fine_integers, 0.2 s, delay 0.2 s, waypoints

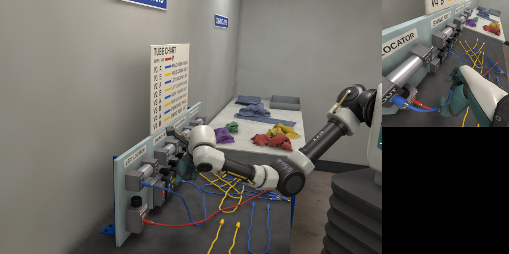R 552 -389 1030, 41 -11 -91, -53 -84 -14, 27, tips 16 18 106, 16 76 107, 7 44 74, -10 41 66, -21 39 60. Base. Camera 934 573 1510, -39 -88 -26, -92 40 3
55166,-38944,102955,-29214,8870,-6805,2654,1630,1824,10645,1620,7565,10741,661,4390,7450,-978,4072,6598,-2096,3928,5975,0,0,0

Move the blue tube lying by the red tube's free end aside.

55150,-38896,103000,-29214,8869,-6815,2664,1630,1818,10640,1619,7561,10746,662,4391,7460,-980,4071,6597,-2072,3931,5990,177,711,-1169
